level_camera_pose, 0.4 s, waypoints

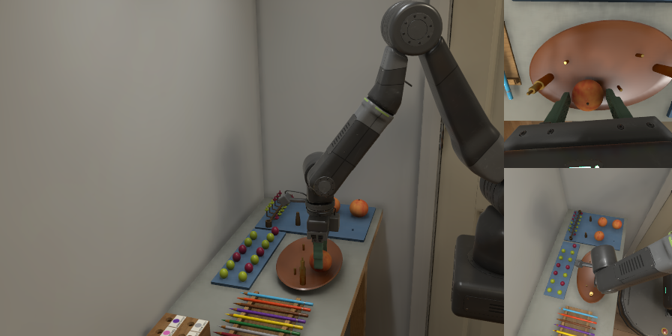R 137 653 1152, 0 100 0, 26 0 97, 62. Camera 703, -2 34 94, 100 5 0
R534663538500600500526500597062

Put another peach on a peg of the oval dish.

R534649539500600500525500597062
